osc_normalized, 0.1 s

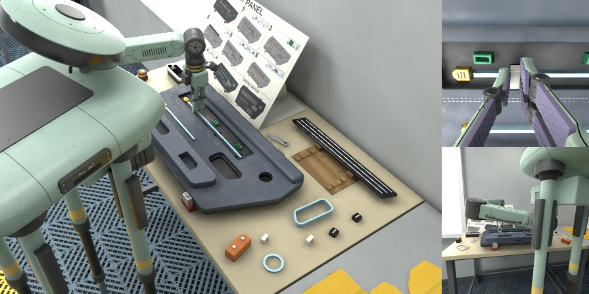R 634 112 895, 0 0 -100, -33 -95 0, 11. Base. Camera -319 -746 1903, 57 45 -69, 62 -79 0

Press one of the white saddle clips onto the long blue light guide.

[-0.001, -0.001, -0.015, 0.000, 0.000, 0.000, 1.00, 0.000, 0.000, 0.000]
